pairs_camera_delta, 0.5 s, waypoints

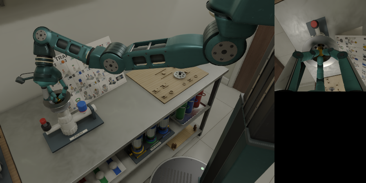R -335 24 789, 1 73 68, 14 -67 73, 12, tips 0 -12 150, 14 8 151, -13 8 151. Base. Camera 783, -2 -73 -68

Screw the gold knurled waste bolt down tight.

position x=+0 y=+6 z=+5 rotation rx=-0.2 ry=+1.6 rz=+0.9 grip=-12 thumb thumb_x=+0 thumb_y=+15 thumb_z=-8 index index_x=-22 index_y=-13 index_z=-15 middle middle_x=+22 middle_y=-13 middle_z=-15 | base forward=+0 left=+0 turn_left=+0.0
